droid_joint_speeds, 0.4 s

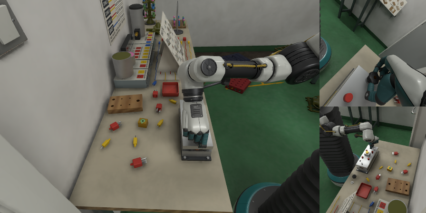R joints 24 22 75 57 -93 -77, 481 -298 84, 1 -1 -100, 26 97 -1, 16, tips 17 25 106, 17 67 108, 7 45 63, -10 42 56, -22 42 51. Torso joints 443. Base. Camera 696 -2 550, -22 -71 -67, -94 33 -4

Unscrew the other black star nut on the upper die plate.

[-0.22, 0.07, 0.29, 0.03, 0.29, 0.52, 0.78, -0.003, -0.032, 0.008, -0.006, 0.034, 0.010, 0.000, 0.000, 0.000, 0.000, -0.002, 0.001, 0.000, 0.000, 0.000, 0.000, 0.000, 0.000, -0.002]
